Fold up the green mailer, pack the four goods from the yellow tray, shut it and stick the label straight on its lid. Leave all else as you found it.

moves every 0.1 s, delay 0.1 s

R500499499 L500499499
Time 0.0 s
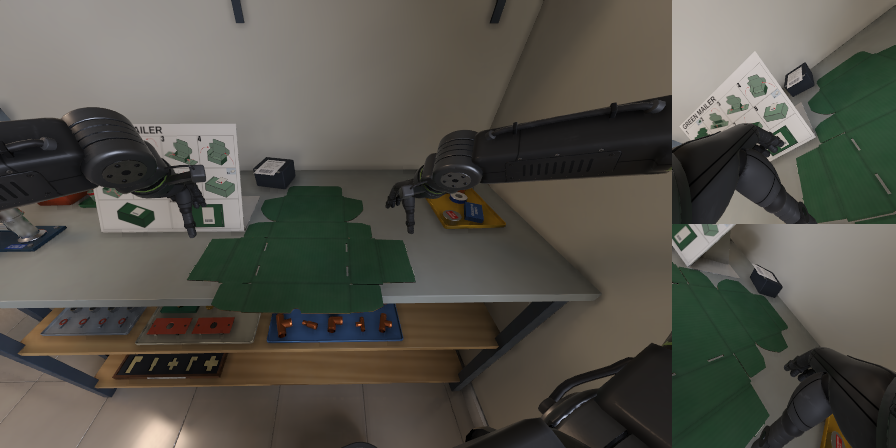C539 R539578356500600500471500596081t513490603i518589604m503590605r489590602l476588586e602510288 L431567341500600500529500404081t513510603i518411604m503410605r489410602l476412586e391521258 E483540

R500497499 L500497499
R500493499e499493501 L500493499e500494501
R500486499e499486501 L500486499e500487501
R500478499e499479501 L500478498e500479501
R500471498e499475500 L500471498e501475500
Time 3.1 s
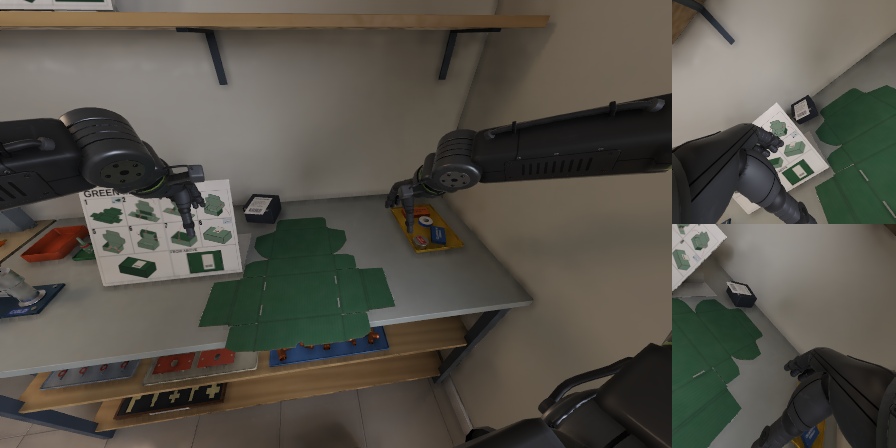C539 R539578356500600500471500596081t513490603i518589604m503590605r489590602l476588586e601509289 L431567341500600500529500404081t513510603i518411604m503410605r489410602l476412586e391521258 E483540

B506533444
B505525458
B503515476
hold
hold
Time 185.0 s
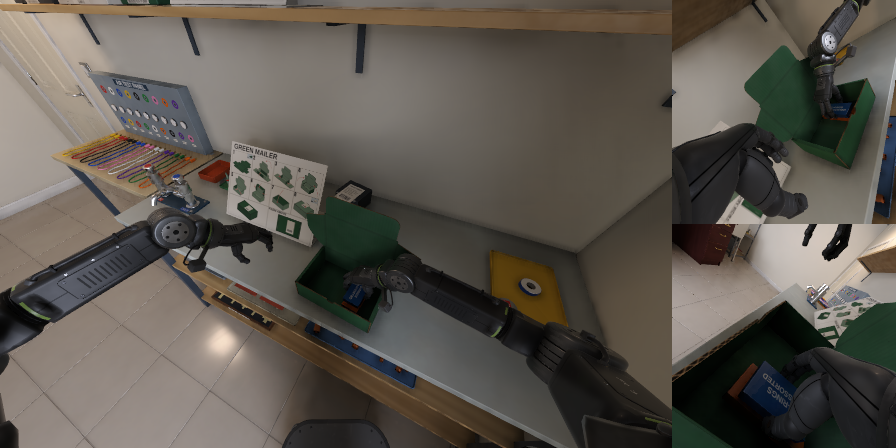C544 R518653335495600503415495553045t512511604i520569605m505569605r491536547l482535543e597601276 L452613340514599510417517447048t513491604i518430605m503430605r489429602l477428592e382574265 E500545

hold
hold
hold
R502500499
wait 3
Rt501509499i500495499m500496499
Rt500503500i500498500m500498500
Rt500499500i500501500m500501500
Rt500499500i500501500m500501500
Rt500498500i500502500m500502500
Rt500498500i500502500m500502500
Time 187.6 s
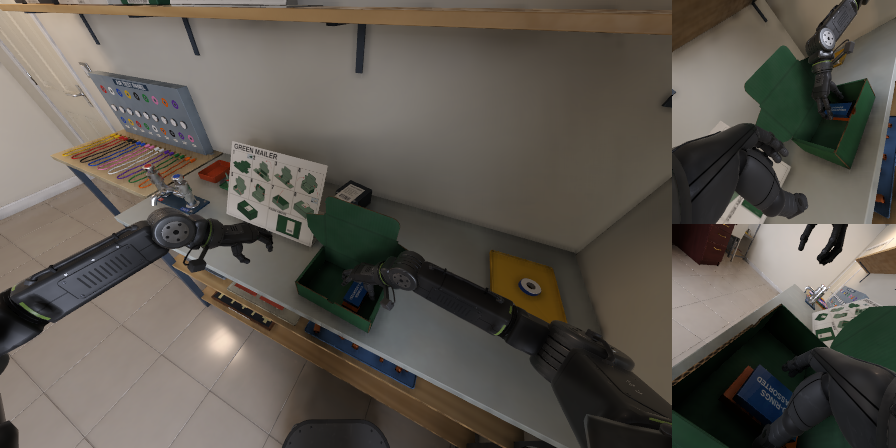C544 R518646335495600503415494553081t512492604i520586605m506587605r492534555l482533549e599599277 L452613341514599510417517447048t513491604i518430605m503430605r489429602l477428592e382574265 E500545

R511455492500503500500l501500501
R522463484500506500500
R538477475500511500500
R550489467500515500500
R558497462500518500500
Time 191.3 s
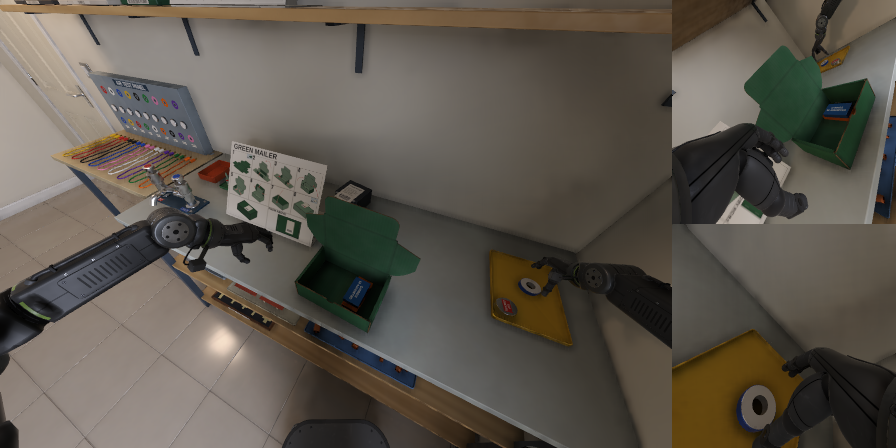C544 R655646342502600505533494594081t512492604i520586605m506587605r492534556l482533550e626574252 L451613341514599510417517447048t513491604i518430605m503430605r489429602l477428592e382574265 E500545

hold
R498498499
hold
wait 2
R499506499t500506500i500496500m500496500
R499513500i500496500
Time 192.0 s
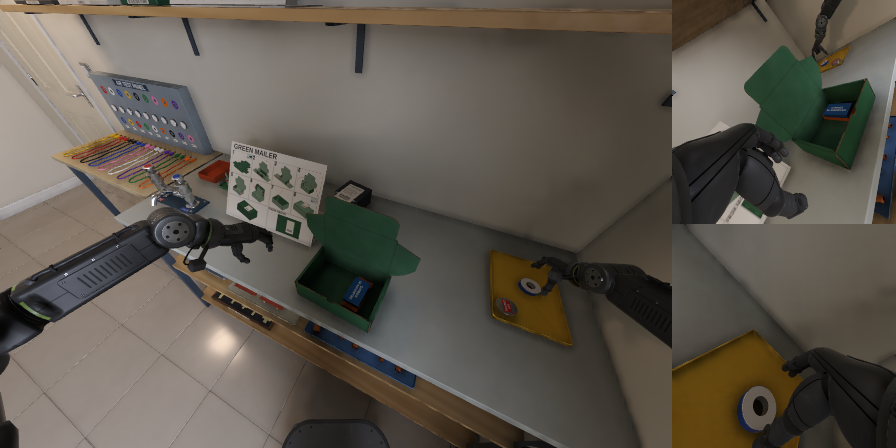C544 R655645342502600505533494594081t512493604i520586605m506587605r492534556l482533550e626574252 L451613341514599510417517447048t513491604i518430605m503430605r489429602l477428592e382574265 E500545

R498519500t500505500i500498500m500496500
R498521501t500504500i500502499m500496500
R498521500t500505500i500503498m500495500
R498520500t500505500i500504498
R499513500t500505500i500508498m500495500
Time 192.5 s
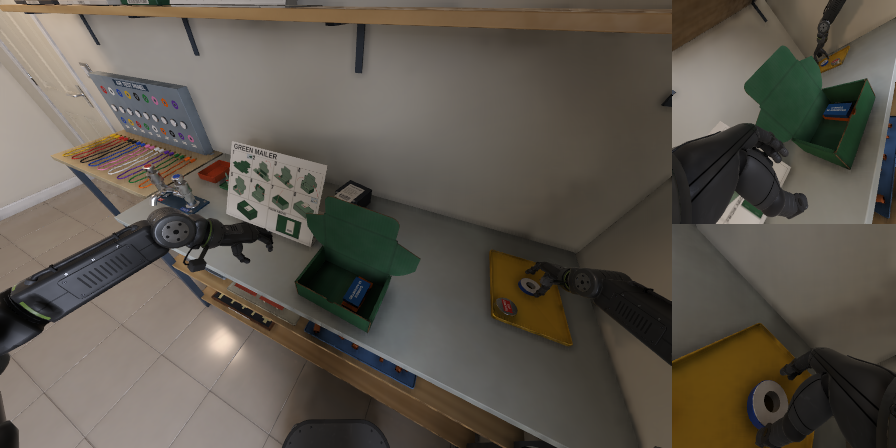C544 R654654343502600505533494594065t512502604i520579607m506579605r492534556l482533550e623580255 L451613341514599510417517447048t513491604i518430605m503430605r489429602l477428592e382574265 E500545

Rt500505500m500495500
R499501499t500505500m500495500
Rt500505500m500495500
Rt500505500m500495500
Rm500495500
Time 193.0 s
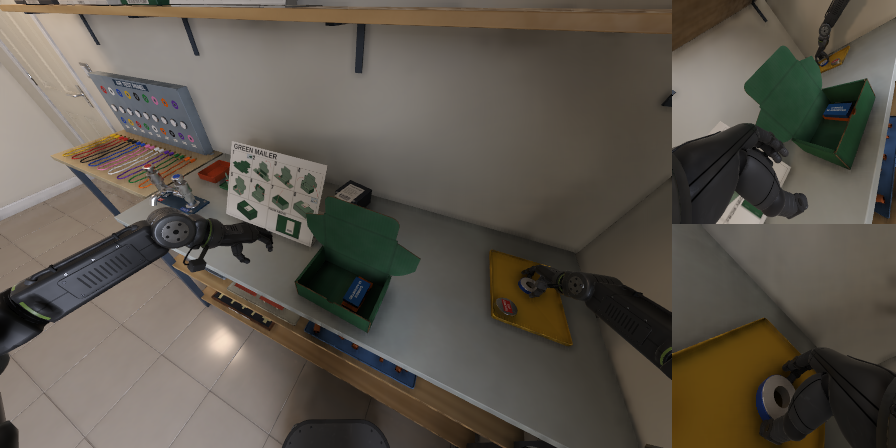C544 R654656343502600505533494594059t512508604i520587605m505572605r492534556l482533550e622581256 L451613341514599510417517447048t513491604i518430605m503430605r489429602l477428592e382574265 E500545

Rt501500500m500499500
Rt500505500i500497501m500498499r500500499
Rt501510499i500495501m500496499r500500497l500500498
Rt500513499i500494502m500494499
Rt500511499
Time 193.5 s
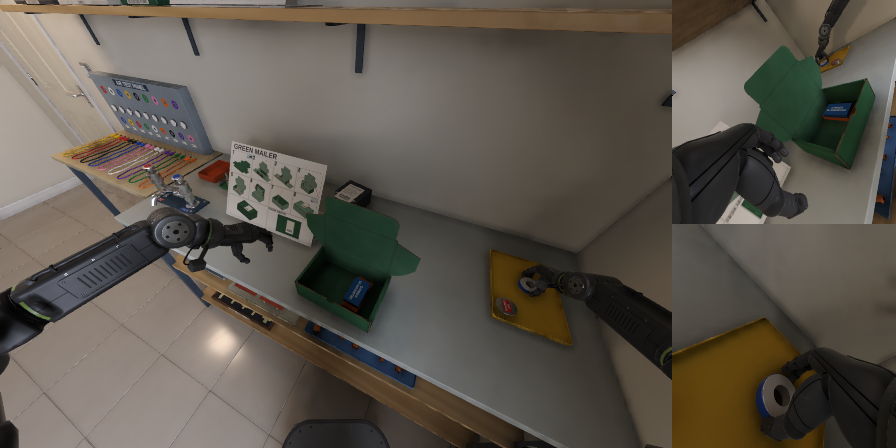C544 R654656343502600505533494594053t513511604i520582606m505572605r492534553l482533548e622581256 L451613341514599510417517447048t513491604i518430605m503430605r489429602l477428592e382574265 E500545

Rt500510499i500497501m500491499r500500498l501500498
Rr500500498
Rr500500498l501501498
Rr500500498l500500498
hold
Rr500500498l500500498
hold
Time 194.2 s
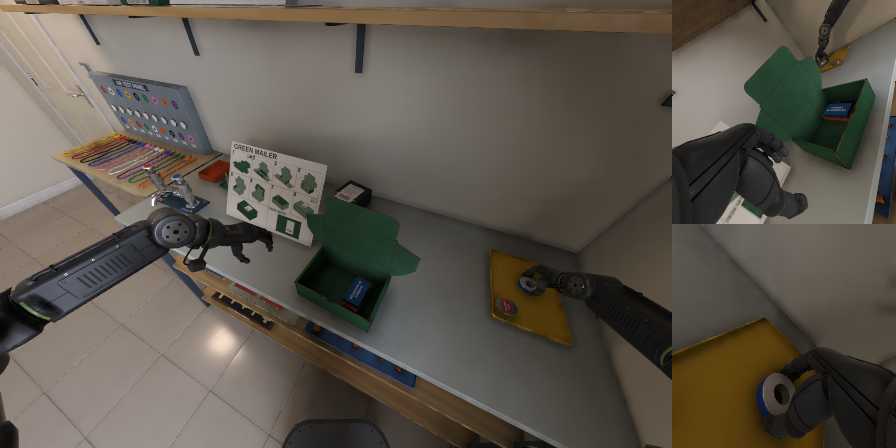C544 R654656343502600505533494594051t513512604i520579607m505572605r492534549l482533544e622581256 L451613341514599510417517447048t513491604i518430605m503430605r489429602l477428592e382574265 E500545

R500497499
R500488499t499509499r500501498l500501499
R499477499
R499463499
R498453498
R494450497
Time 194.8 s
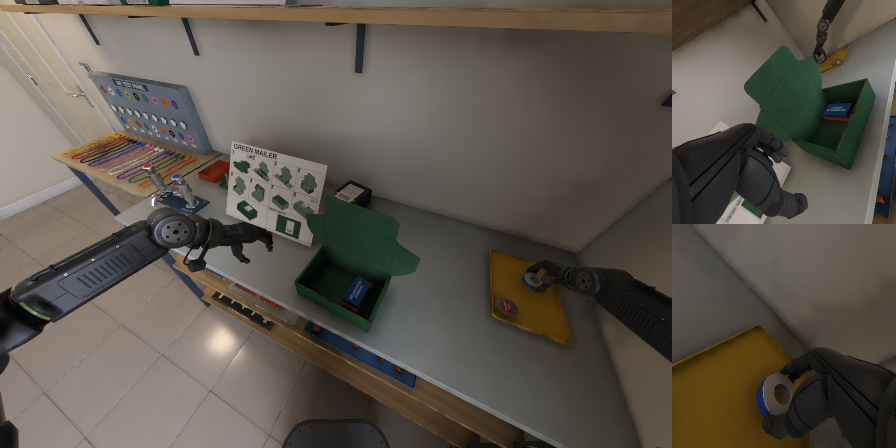C544 R654646343502600505533494594051t513512604i520579607m505572605r492535547l482534543e626575252 L451613341514599510417517447048t513491604i518430605m503430605r489429602l477428592e382574265 E500545

R487453495
R474464490500495500500
R460475484500489500500
R446487479500485501500
R437494476500483501500
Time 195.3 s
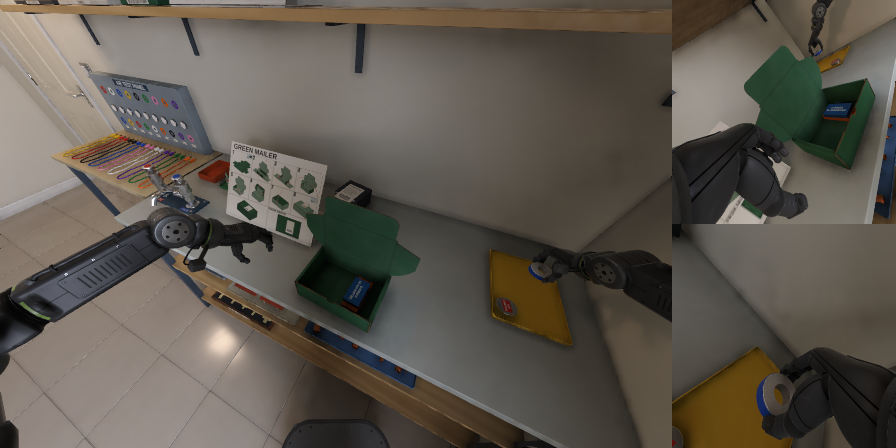C544 R642632339502600506524494597051t513512604i520579607m505572605r492535547l482534543e630559245 L451613341514599510417517447048t513491604i518430605m503430605r489429602l477428592e382574265 E500545

R432498474500483501500
R430500474499483501500
R429500474499483501500
R430501473499483501500
R430500473500483501500
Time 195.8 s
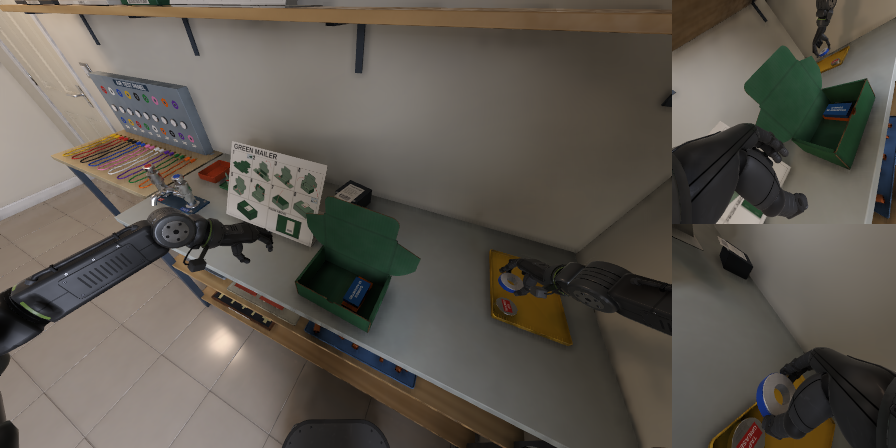C544 R614631328501600506500494600051t513512604i520579607m505572605r492535547l482534543e631549242 L451613341514599510417517447048t513491604i518430605m503430605r489429602l477428592e382574265 E500545

R431500473500483501500
R430500474500483501500
R431500474500483501500
R431500475500483501500
R431500477500483501500
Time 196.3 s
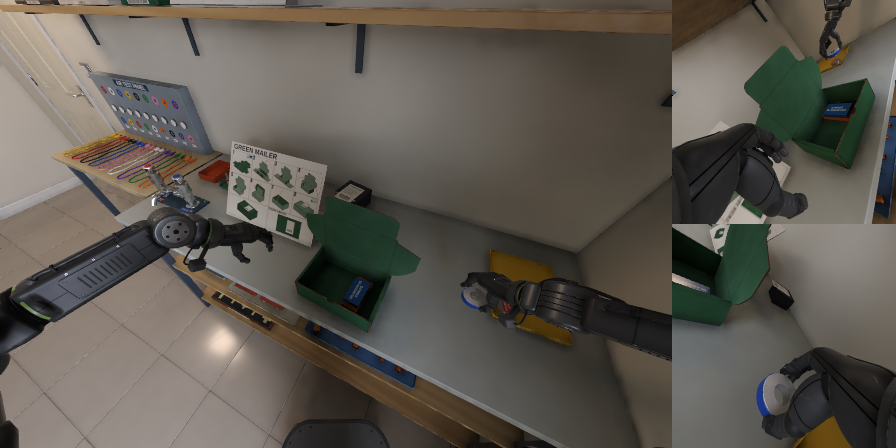C544 R584631318499600506476494597051t513512604i520579607m505572605r492535547l482534543e631551242 L451613341514599510417517447048t513491604i518430605m503430605r489429602l477428592e382574266 E500545

R432500484500483501500
R433500493500483501500
R434499505500483501500
R434499515500483500500e478564534
R435499524500483500500
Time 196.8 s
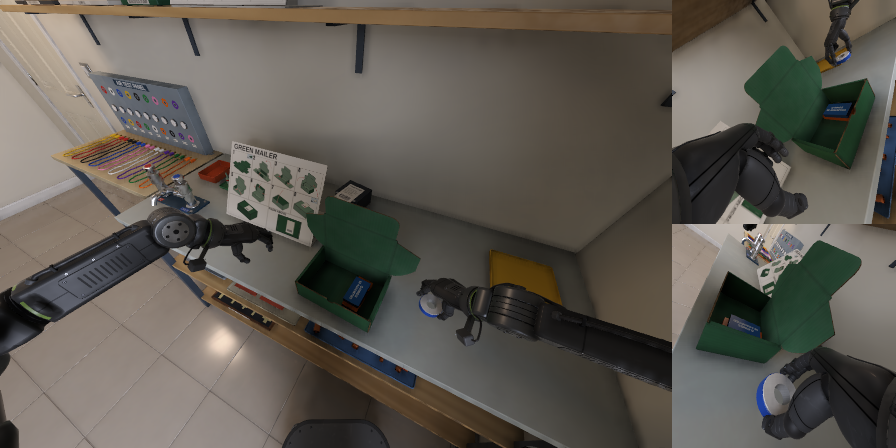C544 R556632316497600505453494588051t513512604i520579607m505572605r492535547l482534543e627573249 L451613341514599510417517447048t513491604i518430605m503430605r489429602l477428592e382574266 E500545

R435499529500483500500
R435499531500483500500
R435499531500483501500
R436498532500483501500
R436498532500483501500
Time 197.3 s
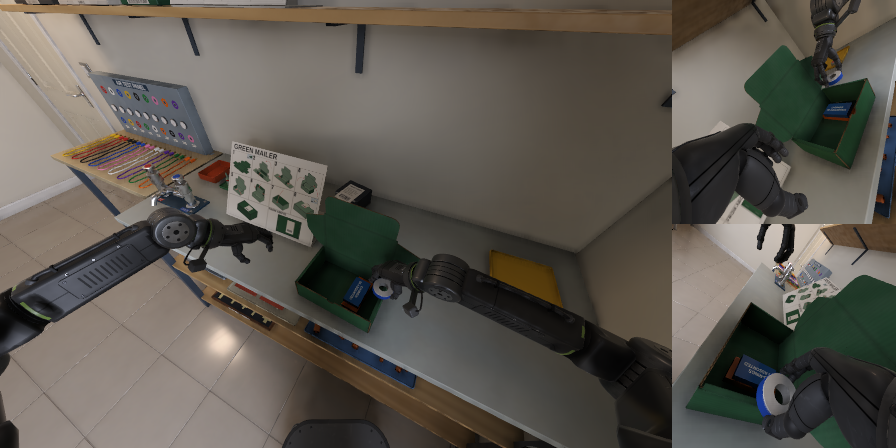C544 R528632329496600503432495573051t513512604i520579607m505572605r492535547l482534543e609593271 L451613341514599510417517447048t513491604i518430605m503430605r489429602l477428592e382574265 E500545

R436499532501484500500
R438500531501484500500
R443504529501485500500
R451510525501487501500
R468524517501492501500
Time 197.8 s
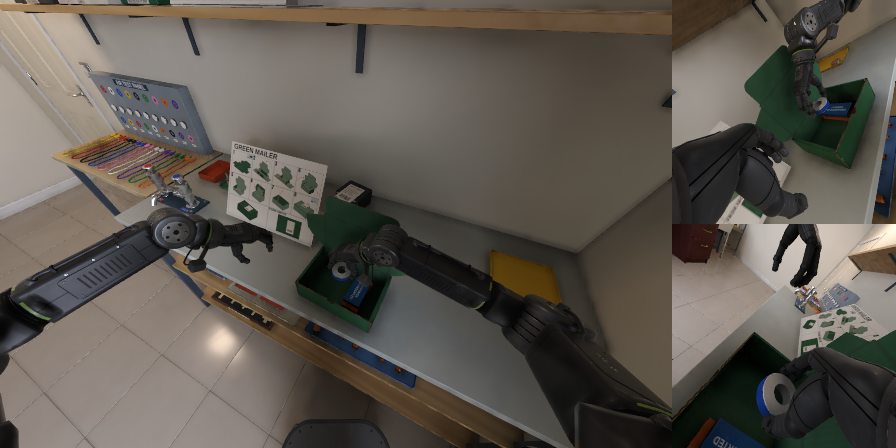C544 R502633342496600502416496555051t513512604i520579607m505572605r492535547l482534543e587597289 L452613340514599510417517447048t513491604i518430605m503430605r489429602l477428592e382574265 E500545

R484536509
R496547502
R501549500
R502543499
R502533499
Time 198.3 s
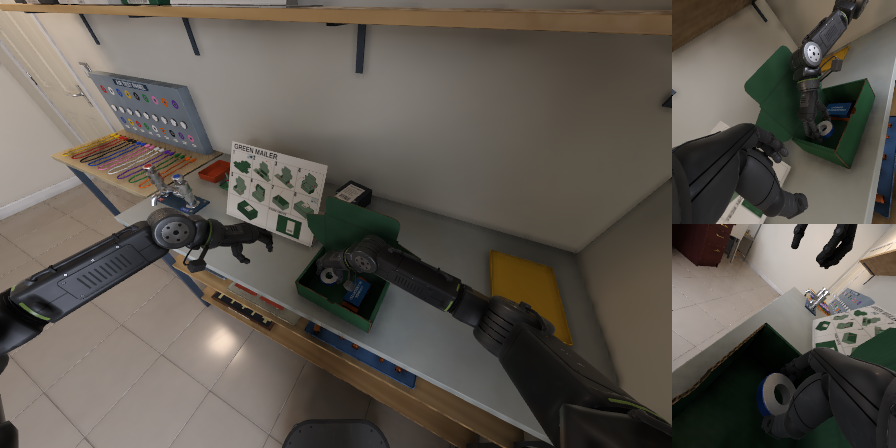C544 R497651345495600502415495552051t513512604i520579607m505572605r492535547l482534543e579603288 L452613340514599510417517447048t513491604i518430605m503430605r489429602l477428592e382574265 E500545

R502522499
R501513499
R501506499
hold
hold
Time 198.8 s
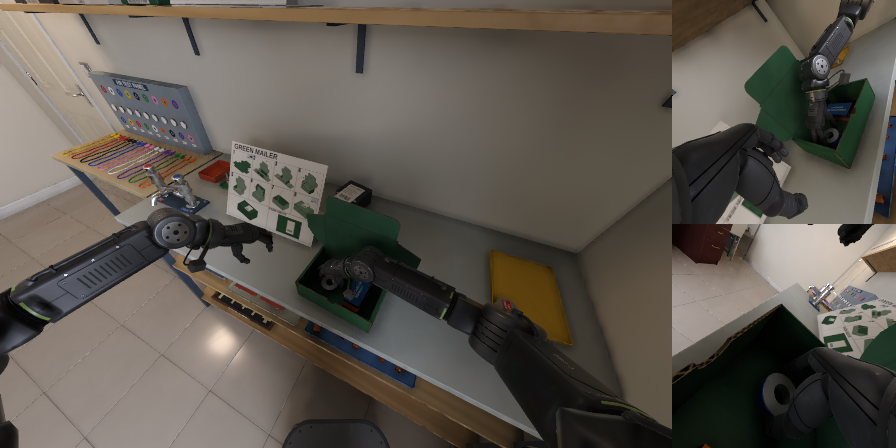C544 R498657345495600503415494552051t513512604i520579607m505572605r492535547l482534543e578605287 L452613340514599510417517447048t513491604i518430605m503430605r489429602l477428592e382574265 E500545

hold
hold
R502500499
R503500499
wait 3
Rt499507499m500493499r500501500
Rt500502500m500498500
Rt500499500m500501500r500499500
Rt500498500i500502500m500501500r500499500
Rt500498500m500501500
Rt500497500m500502500
Rt500491500i500503499m500507500r500500501l500500501
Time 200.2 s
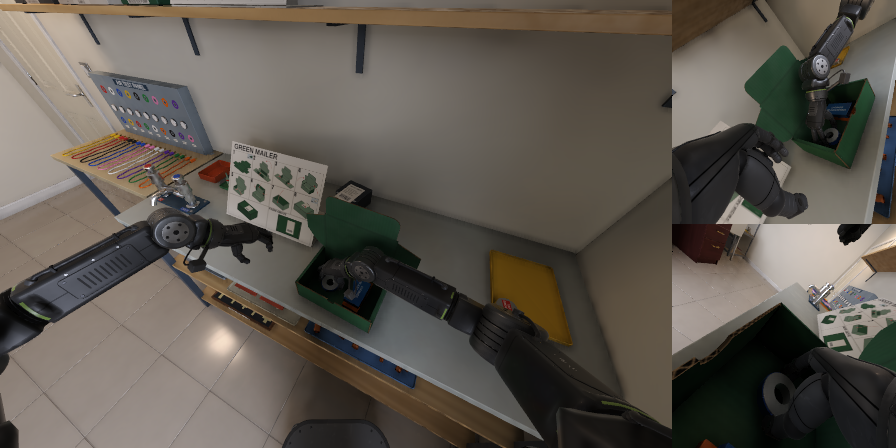C544 R498657345495600503415494552053t513511604i520580607m505574606r492534548l482534543e578604287 L452613340514599510417517447048t513491604i518430605m503430605r489429602l477428592e382574265 E500545

Rt500484500i500506499m500507500r500499502l501498502
Rt500483500i500508498r500499505l500499504
Rt500485499i500508498r500500504l500499503
Rr500500503l500500502
Ri500501500r500500502l500500501
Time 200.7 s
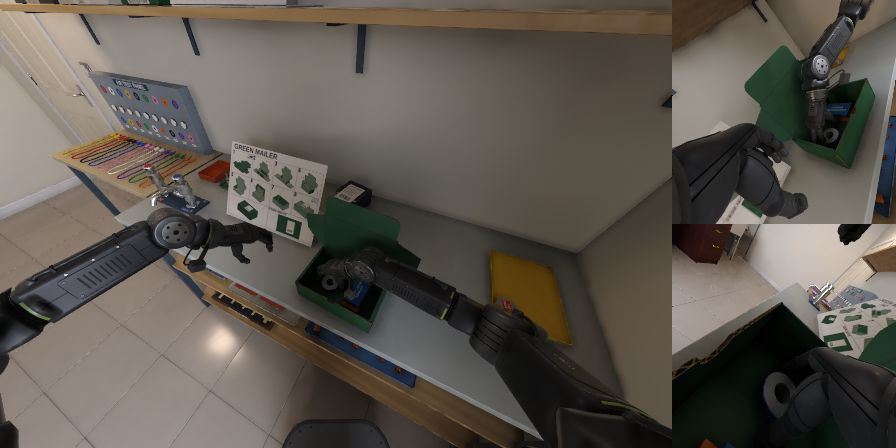C544 R498657345495600503415495552079t513492604i520587605m506581606r492534552l482533547e578605286 L452613340514599510417517447048t513491604i518430605m503430605r489429602l477428592e382574265 E500545

R501497499t500499499i500499500l500500501
R501487499t500505501i500498501r500500502l500500501
R501475499t500506501i500497501l500500501
R501462499t500506501i500496500r500500502l500500502e509487510
R501454498
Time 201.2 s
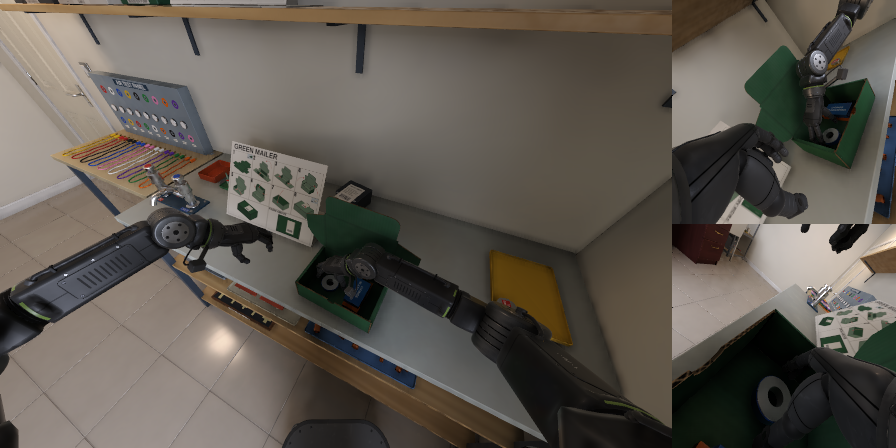C544 R498650345495600503415494552074t513496605i520584606m506581606r492533555l482533548e580603288 L452613340514599510417517447048t513491604i518430605m503430605r489429602l477428592e382574265 E500545

R505450497i500497500
R510452494i500499500
R524463486500499500500
R538476478
R551489471499498500500
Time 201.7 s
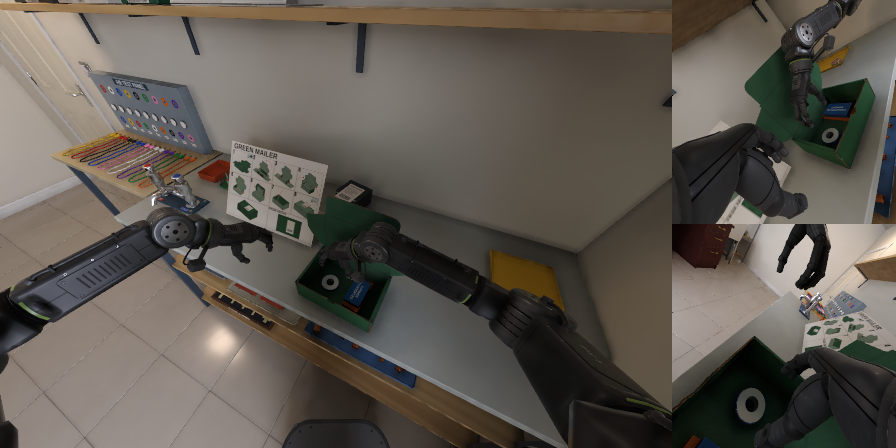C544 R505632341495600504415494552071t513498605i519581606m506581606r492533556l482533550e590596288 L452613340514599510417517447048t513491604i518430605m503430605r489429602l477428592e382574265 E500545

R558496467499498500500
R561499465499498500500
R562500464
R562500464499498500500
R562501464
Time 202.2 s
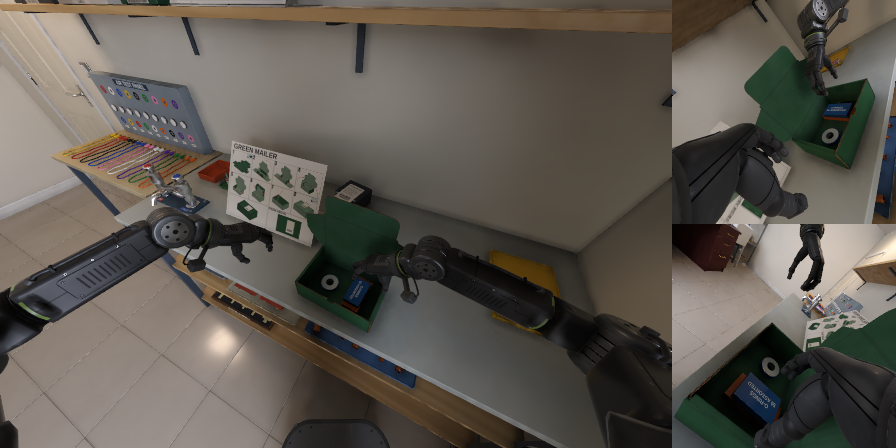C544 R530631327495600503414494550071t513498605i519581606m505581606r492533556l482533550e612588271 L451613340514599510417517447048t513491604i518430605m503430605r489429602l477428592e382574265 E500545

R563500466500498500500
R563500469500498500500
R564500476
R565501483499498500500
R567501492
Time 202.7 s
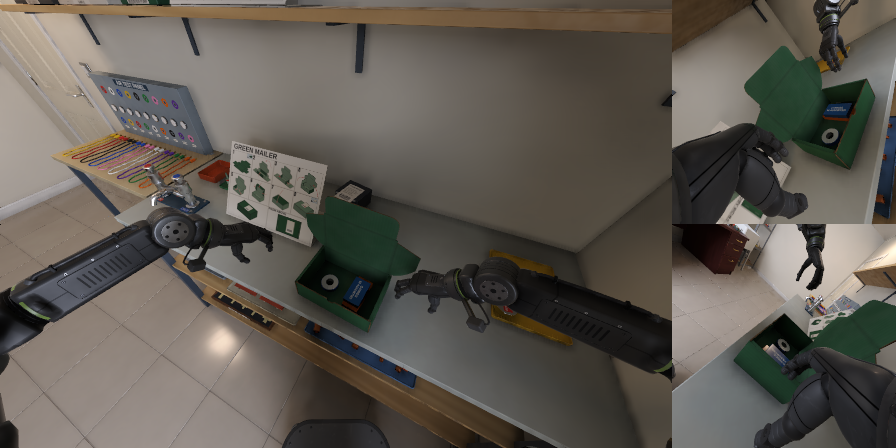C544 R556631316495600503412494547071t513498605i519581606m505581606r492533556l482533550e628569252 L451613341514599510417517447048t513491604i518430605m503430605r489429602l477428592e382574266 E500545

R569500499
R570499505500499499500
R570499508500498499500
R569499508
R569499509500498500500
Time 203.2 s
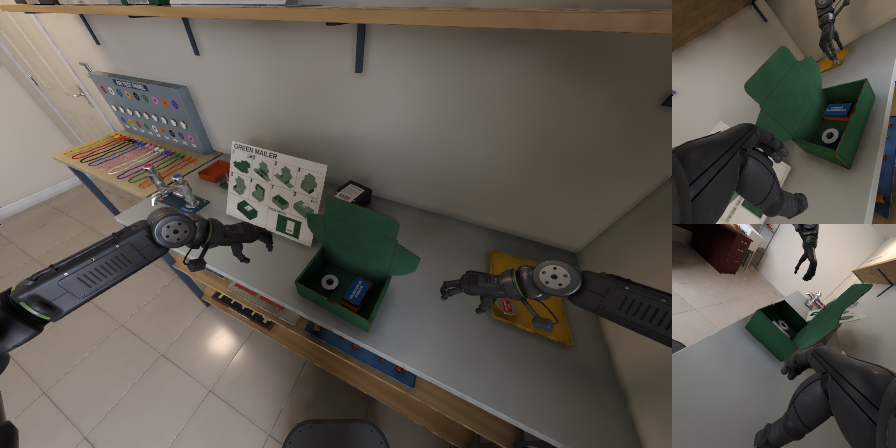C544 R586632318495600502411494546071t513498605i519581606m505581606r492533556l482533550e631557245 L451613341514599510417517447048t513491604i518430605m503430605r489429602l477428592e382574265 E500545

R569499509
R568500509500498500500
R568500509
R566502508500498499500
R556509507
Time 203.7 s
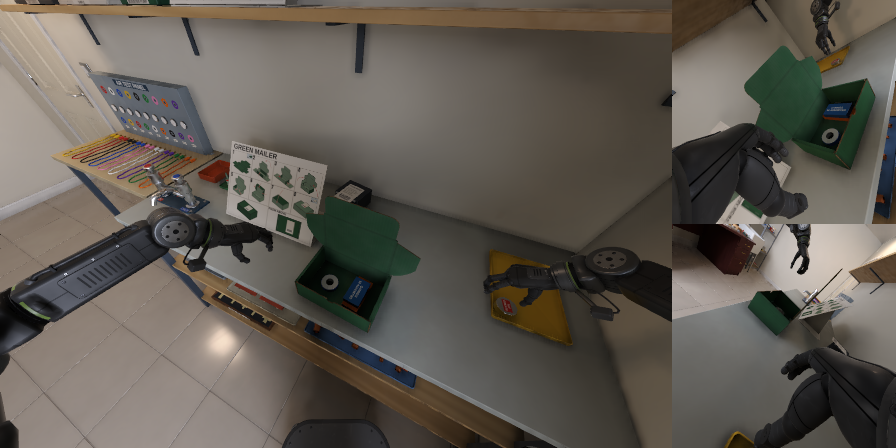C544 R616632322494600502410494543071t513498605i519581606m505581606r492533556l482533550e630560247 L451613341514599510417517447048t513491604i518430605m503430605r489429602l477428592e382574265 E500545

R543518505500499499500
R526531502e491525518
R512538501
R503530500
R499517499
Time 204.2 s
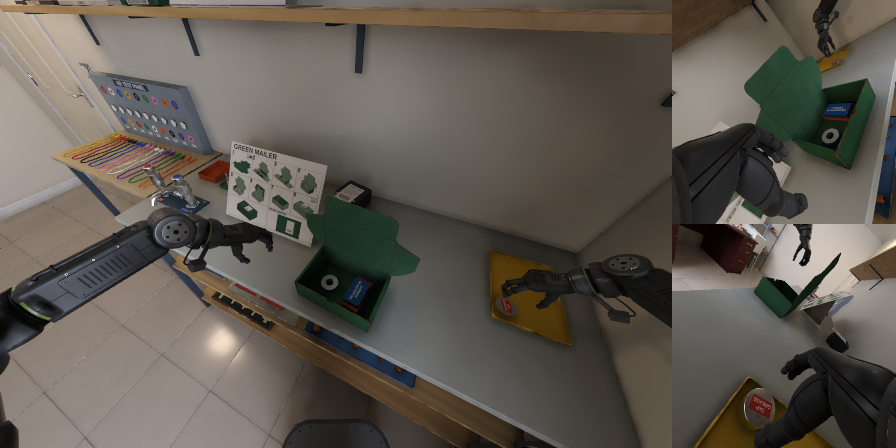C544 R628644324494600502410494543071t513498605i519581606m505581606r492533556l482533550e627571253 L451613341514599510417517447048t513491604i518430605m503430605r489429602l477428592e382574265 E500545

hold
hold
hold
hold
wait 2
R498499500
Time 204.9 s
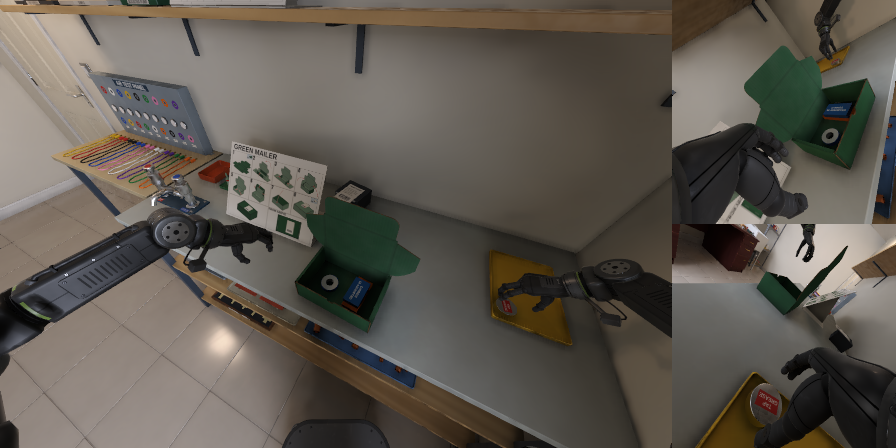C544 R628645323495600502410494543071t513498605i519581606m505581606r492533556l482533550e626572254 L451613341514599510417517447048t513491604i518430605m503430605r489429602l477428592e382574265 E500545

hold
R497499499
R498499499
hold
hold
R499505500m500499500
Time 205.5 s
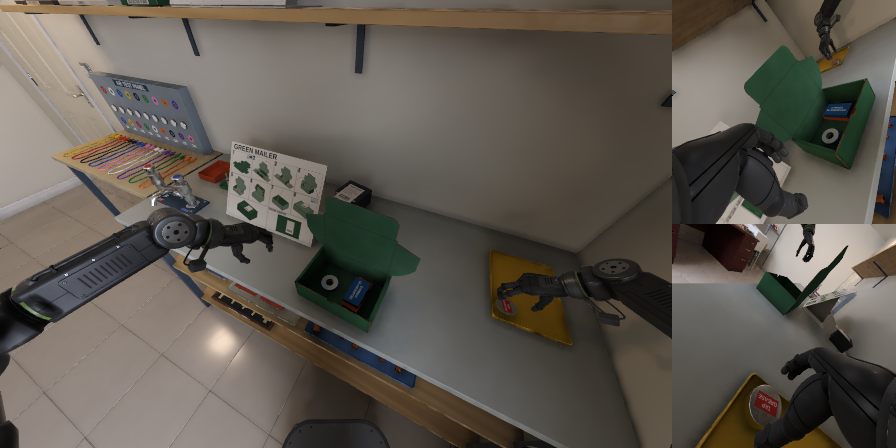C544 R627645324495600502410494543071t513498605i519581606m505581606r492533556l482533550e626571254 L451613341514599510417517447048t513491604i518430605m503430605r489429602l477428592e382574265 E500545

R499512500t500504501i500499500m500498500r500500499
R498517501t500501500m500499500r499500500
R498519501t500503500m500499500
R498519501t500507501i500498501m500497500r500501498l501500499
R499518501t500498500i501501500m500501500r500501500l501500501
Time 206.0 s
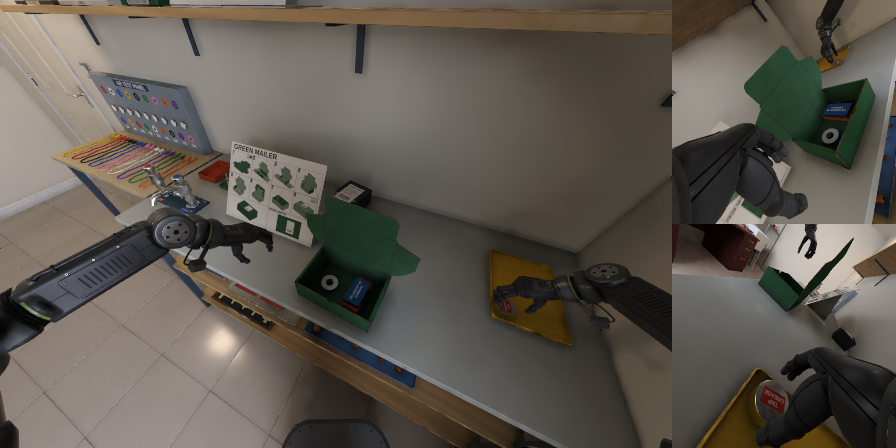C544 R627652324495600502410494543065t513502605i519580606m505579606r491534555l482533549e624576256 L451613341514599510417517447048t513491604i518430605m503430605r489429602l477428592e382574265 E500545

R503512498
R508505496m500502500r500500501l500500501
R511501493t500498499
R512499493
R509499494
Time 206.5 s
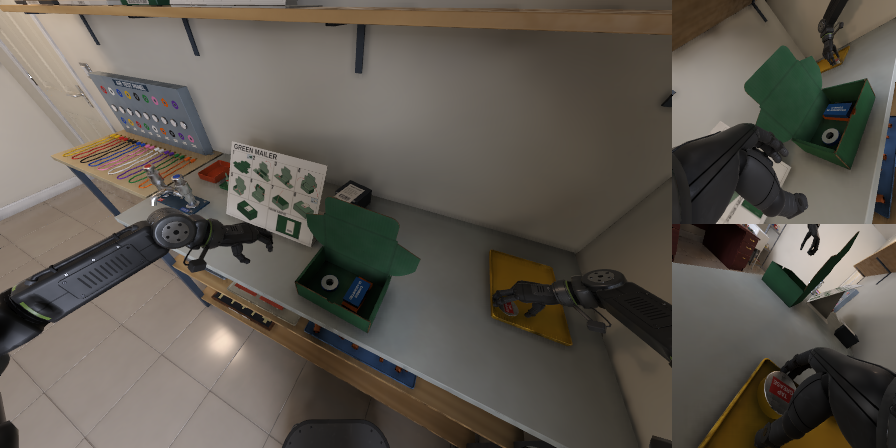C544 R630655323495600502410494543070t513498605i520581606m505581606r492534556l482533550e623579258 L451613341514599510417517447048t513491604i518430605m503430605r489429602l477428592e382574265 E500545

hold
hold
hold
hold
R499502499t500506500i500497500m500495500
R499505499
